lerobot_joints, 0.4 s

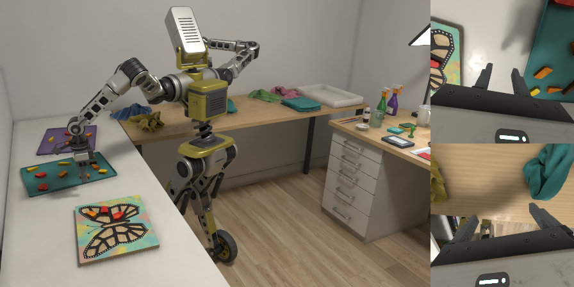R joints -8 110 27 120 -63 95 -142, 321 -338 257, 0 0 -100, 0 -100 0, 110. L joints 47 140 -104 100 124 -47 11, -13 624 73, 0 0 -100, 93 -36 0, 42. Torso joints 392. Base. Camera -1236 1160 750, 64 -66 -39, -72 -70 1
{"right_j1.pos": -8.0, "right_j2.pos": 110.3, "right_j3.pos": 26.9, "right_j4.pos": 120.3, "right_j5.pos": -63.5, "right_j6.pos": 94.8, "right_j7.pos": -142.2, "right_grip.pos": 100, "left_j1.pos": 47.2, "left_j2.pos": 140.3, "left_j3.pos": -104.0, "left_j4.pos": 99.7, "left_j5.pos": 123.9, "left_j6.pos": -47.3, "left_j7.pos": 10.6, "left_grip.pos": 38, "t1.pos": 391.6, "forward.pos": 0.0, "left.pos": 0.0, "turn_left.pos": 0.0}

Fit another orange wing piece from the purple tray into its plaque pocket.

{"right_j1.pos": -8.0, "right_j2.pos": 110.2, "right_j3.pos": 26.9, "right_j4.pos": 120.3, "right_j5.pos": -63.5, "right_j6.pos": 94.7, "right_j7.pos": -142.3, "right_grip.pos": 100, "left_j1.pos": 41.5, "left_j2.pos": 134.0, "left_j3.pos": -88.9, "left_j4.pos": 110.7, "left_j5.pos": 114.4, "left_j6.pos": -47.4, "left_j7.pos": 8.8, "left_grip.pos": 38, "t1.pos": 391.6, "forward.pos": 0.0, "left.pos": 0.0, "turn_left.pos": 0.0}
